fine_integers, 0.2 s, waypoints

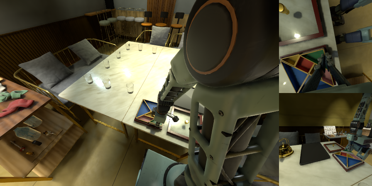R 289 154 59, 1 -1 -100, -100 -5 -1, 2. Base. Camera -7 165 677, 62 26 -74, 38 -92 0
28874,15386,5913,22759,-21610,194,216,0,0,0

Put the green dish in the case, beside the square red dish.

28875,15335,4989,22769,-21616,194,0,-5,-4,-1
